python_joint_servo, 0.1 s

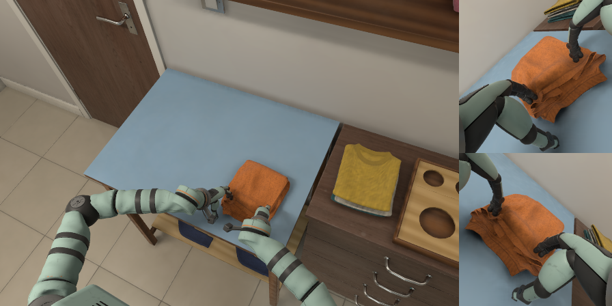R joints 79 38 -63 93 67 -86 100, 604 -32 20, -2 16 -99, 100 1 -2, 67, tips 13 0 104, 18 79 105, 4 81 105. L joints 78 50 -66 97 70 -73 88, 609 96 19, -3 -15 -99, -100 10 2, 68, tips 13 0 105, 18 -79 105, 4 -81 105. Torso joints 161. Base. Camera 206 -257 1125, 45 32 -83, 46 -89 -10
right.servo_j([1.371, 0.665, -1.095, 1.629, 1.172, -1.496, 1.745])
right.gripper.move(0.067)
right.move_thumb(0.013, 0.000, 0.104)
right.move_index(0.018, 0.079, 0.105)
right.move_middle(0.004, 0.081, 0.105)
left.servo_j([1.369, 0.873, -1.153, 1.689, 1.223, -1.275, 1.536])
left.gripper.move(0.068)
left.move_thumb(0.013, 0.000, 0.105)
left.move_index(0.018, -0.079, 0.105)
left.move_middle(0.004, -0.081, 0.105)
torso.move(0.161)
base.move(0.000, 0.000, 0.000)

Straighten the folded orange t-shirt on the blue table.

right.servo_j([1.360, 0.675, -1.100, 1.673, 1.185, -1.525, 1.782])
right.gripper.move(0.064)
right.move_middle(0.003, 0.075, 0.106)
left.servo_j([1.357, 0.892, -1.157, 1.742, 1.227, -1.299, 1.574])
left.gripper.move(0.065)
left.move_thumb(0.012, 0.000, 0.105)
left.move_index(0.018, -0.078, 0.105)
left.move_middle(0.003, -0.076, 0.106)
